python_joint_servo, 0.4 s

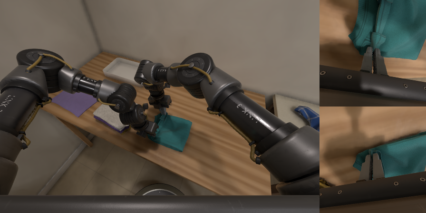R joints 87 -19 -128 45 -77 24 -2, 551 -21 43, -11 -23 -97, -39 -89 26, 4. L joints 87 16 -115 116 -49 -20 -21, 416 36 46, 8 -32 -94, -40 -88 26, 5. Torso joints 725. Base. Head 0 52. Camera 125 1 644, 61 0 -79, 0 -100 0
right.servo_j([1.524, -0.339, -2.227, 0.779, -1.339, 0.414, -0.030])
right.gripper.move(0.004)
left.servo_j([1.515, 0.284, -2.006, 2.027, -0.851, -0.355, -0.365])
left.gripper.move(0.005)
torso.move(0.725)
base.move(0.000, 0.000, 0.000)
head.move(0.000, 0.909)

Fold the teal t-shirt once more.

right.servo_j([1.490, -0.396, -2.296, 0.673, -1.344, 0.468, -0.063])
right.gripper.move(0.000)
left.servo_j([1.478, 0.326, -2.012, 2.004, -0.799, -0.353, -0.463])
left.gripper.move(0.000)
base.move(0.000, 0.000, 0.001)
head.move(-0.001, 0.909)
